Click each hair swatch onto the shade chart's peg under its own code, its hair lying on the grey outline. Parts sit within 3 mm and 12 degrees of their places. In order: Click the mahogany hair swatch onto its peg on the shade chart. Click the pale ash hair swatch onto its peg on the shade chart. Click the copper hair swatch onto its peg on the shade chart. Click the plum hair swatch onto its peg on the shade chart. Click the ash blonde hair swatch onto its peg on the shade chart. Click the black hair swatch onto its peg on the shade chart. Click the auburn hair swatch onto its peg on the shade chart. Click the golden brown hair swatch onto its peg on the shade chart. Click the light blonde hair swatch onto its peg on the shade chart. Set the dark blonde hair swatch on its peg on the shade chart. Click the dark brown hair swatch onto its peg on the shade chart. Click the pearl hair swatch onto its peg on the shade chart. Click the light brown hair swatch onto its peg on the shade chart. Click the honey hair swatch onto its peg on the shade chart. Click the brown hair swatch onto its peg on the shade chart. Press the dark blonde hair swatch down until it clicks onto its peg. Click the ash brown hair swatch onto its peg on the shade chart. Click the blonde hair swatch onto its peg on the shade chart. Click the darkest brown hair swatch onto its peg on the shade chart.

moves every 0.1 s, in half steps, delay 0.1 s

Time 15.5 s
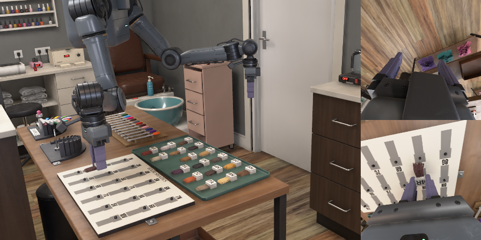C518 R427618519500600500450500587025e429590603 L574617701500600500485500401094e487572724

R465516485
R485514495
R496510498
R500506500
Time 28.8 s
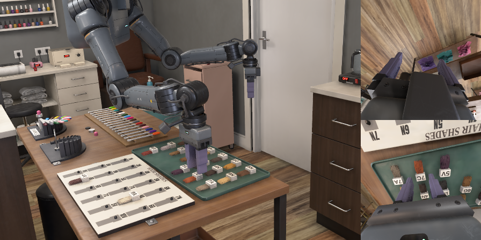C518 R502621511500600500448500586041e447578581 L574617701500600500485500401094e487572724

R500522500
R500524500
R500518500
R500510500
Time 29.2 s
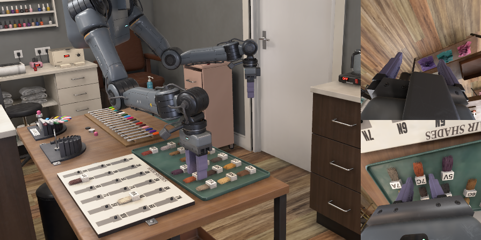C518 R502626511500600500449500586041e446578581 L574617701500600500485500401094e487572724

R500506500
hold
hold
R500500500500500500460
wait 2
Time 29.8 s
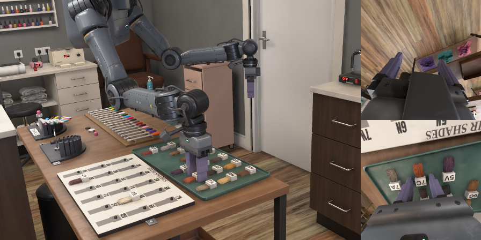C518 R502627511500600500449500586041e446578580 L574617701500600500485500401094e487572724

hold
hold
hold
R500498500
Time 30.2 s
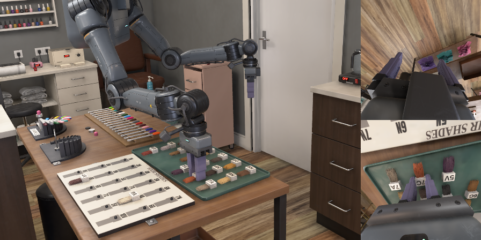C518 R502627511500600500449500586025e446578580 L574617701500600500485500401094e487572724

R498484499
R494470499
R473462491
R449462482
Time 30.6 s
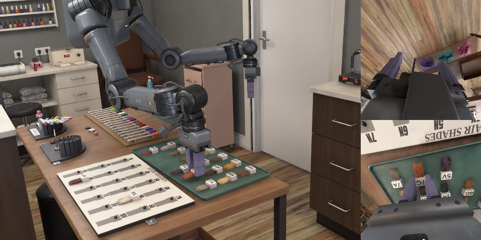C518 R500621510500600500449500586025e446578581 L574617701500600500485500401094e487572724

R428474474
R420490472500502500500
R416498470
R414502471
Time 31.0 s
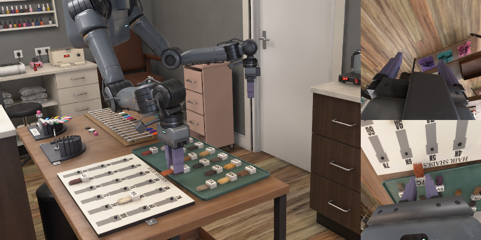C518 R483617504501600500450500586025e442580582 L574617701500600500485500401094e487572724

R415500470
R415500470499502502500
R415500470
R415500470
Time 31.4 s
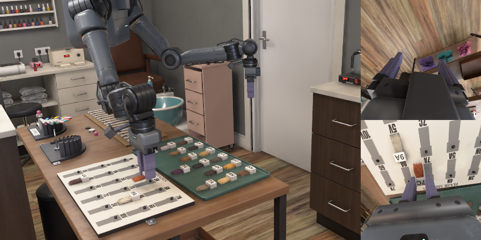C518 R463618498500600500450500587025e436581580 L574617701500600500485500401094e487572724

R416500470
R416500470500502500500
R416502470
R423504471
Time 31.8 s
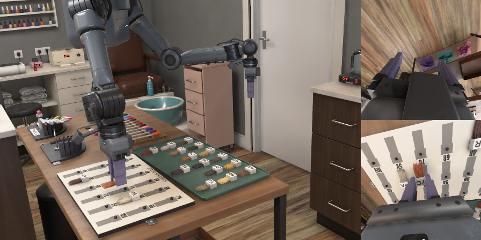C518 R444618491500600500451500587025e431581577 L574617701500600500485500401094e487572724

R443510479
R464514487
R482516496
R494510499
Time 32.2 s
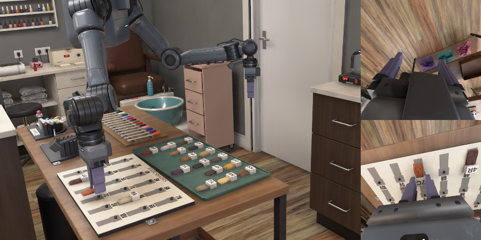C518 R435620488500600500451500587025e427580575 L574617701500600500485500401094e487572724

hold
hold
hold
R502506501
R504512500
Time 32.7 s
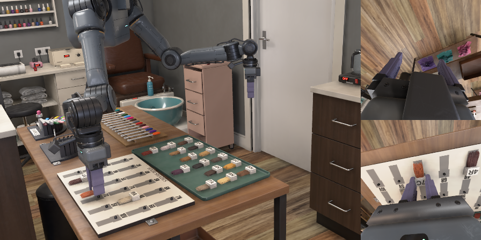C518 R435621488500600500451500587025e427581575 L574617701500600500485500401094e487572724

R502516501
R500516500500502500500
R500522500
R500528500
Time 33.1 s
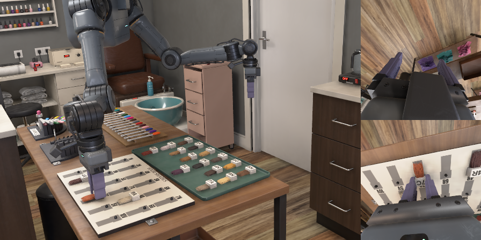C518 R436624488500600500452500588025e426581575 L574617701500600500485500401094e487572724

R502530501
hold
R502514501
R502500501
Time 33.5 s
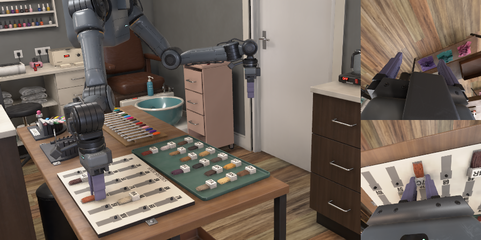C518 R436625488499600500452499588025e425581575 L574618701500600500485500401094e487572724

R500498500
R500496500
hold
hold
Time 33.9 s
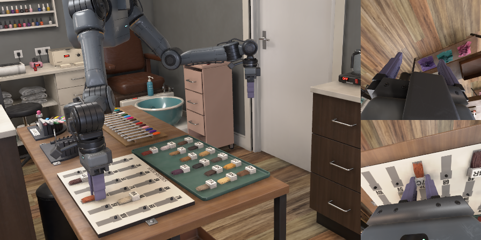C518 R435625488499600500452500588025e425581575 L574617701500600500485500401094e487572724

R500496500500500500516
hold
hold
hold
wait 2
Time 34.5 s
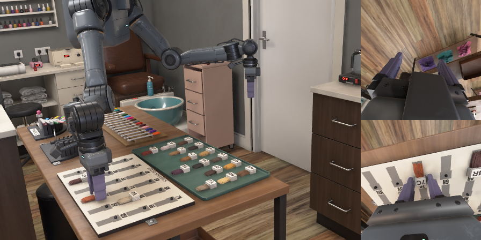C518 R435624488499600500452500588041e426581575 L574617701500600500485500401094e487572724

R502494501
R504480502
R519470511
R543472525
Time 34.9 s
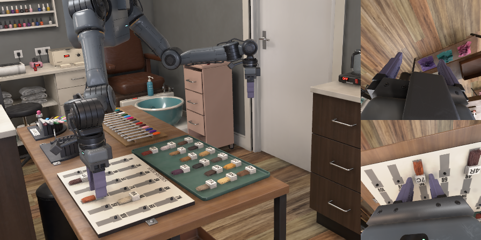C518 R437620489500600500452500588041e428581576 L574617701500600500485500401094e487572724

R567482541
R581492553
R588500556
R588500556
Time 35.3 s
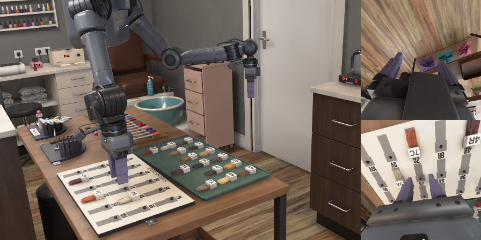C518 R454618500499600500452500588041e434583584 L574617701500600500485500401094e487572724

R588500556
R588502556501502498500
R588502556
R587500554
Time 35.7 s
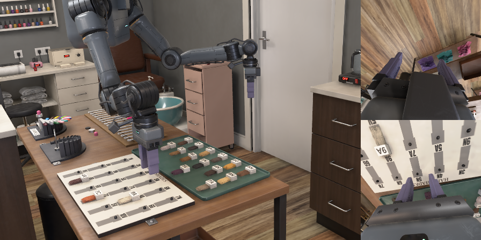C518 R474618512500600500453500588041e439585591 L574617701500600500485500401094e487572724

R586500553
R578502549
R562506541
R542510527
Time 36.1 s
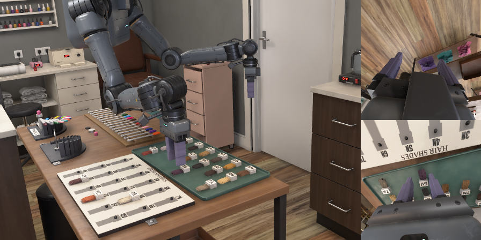C518 R491618523500600500453500588041e442585594 L574617701500600500485500401094e487572724

R524512514
R509512504
R502508501
hold
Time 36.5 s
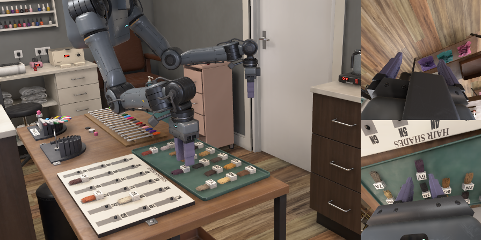C518 R494621525500600500453500588041e442585595 L574617701500600500485500401094e487572724

hold
R496508500500502500500
R493516501
R495522502
R497524501
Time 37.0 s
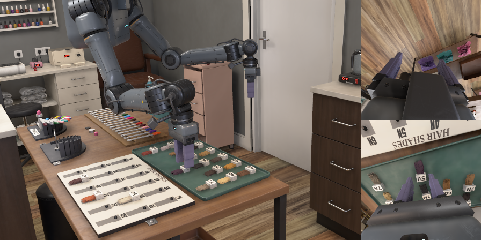C518 R493623525500600500454500589041e441585595 L574617701500600500485500401094e487572724

R500518500
R500510500
R500506500
hold
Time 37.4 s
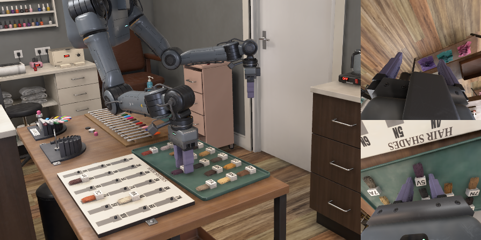C518 R493626525500600500454500589041e440586595 L574617701500600500485500401094e487572724

hold
R500498500500500500460
hold
R500500500
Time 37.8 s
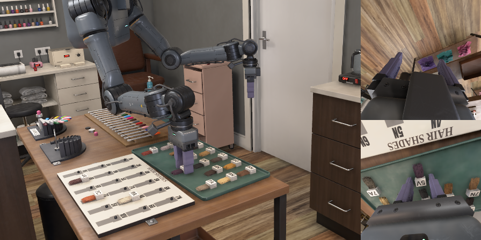C518 R493626525500600500454500589041e440586595 L574617701500600500485500401094e487572724

hold
hold
hold
R500498500
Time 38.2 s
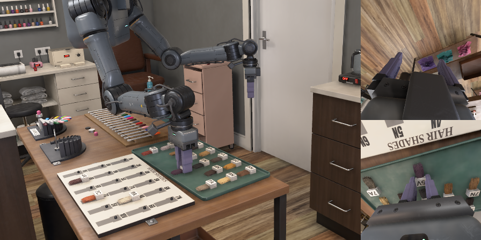C518 R493626525500600500454500589025e440586595 L574617701500600500485500401094e487572724

R498484499
R495470496
R481462480
R464462460
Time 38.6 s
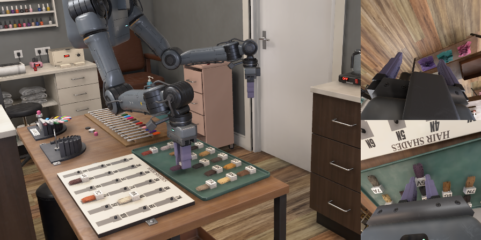C518 R491621523500600500453500588025e441585594 L574617701500600500485500401094e487572724

R448474443
R438490436
R436498435500498500500
R436500435
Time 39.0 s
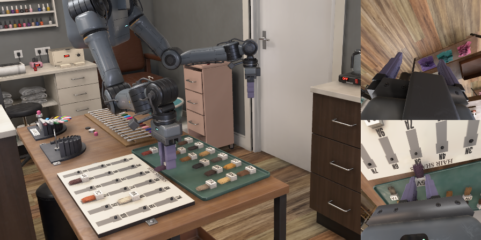C518 R478618510500600501453500588025e440583588 L574617701500600500485500401094e487572724

R437500434
R437500434
R436500435
R436500435
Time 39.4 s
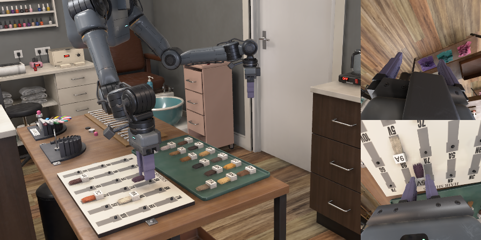C518 R464618495500600501453500588025e437580578 L574617701500600500485500401094e487572724

R434500435497498501500
R437498434
R438500436
R442504441500500500500
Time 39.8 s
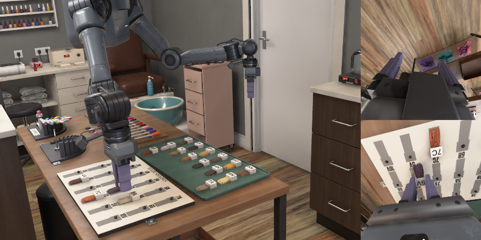C518 R450618481500600500452500588025e430575567 L574617701500600500485500401094e487572724

R457510457
R474514472
R488516488
R496510498
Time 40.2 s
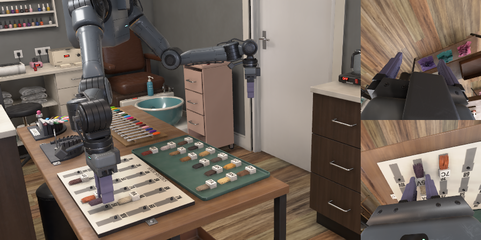C518 R443620474500600500452500588025e426571561 L574617701500600500485500401094e487572724

R500504500
hold
hold
R500504500
R502510501
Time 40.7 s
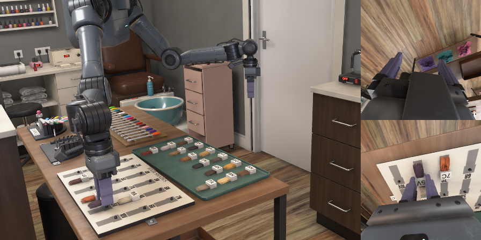C518 R443621474500600500452500588025e426571561 L574617701500600500485500401094e487572724

R502516501
R500518500
R498522499
R500528500
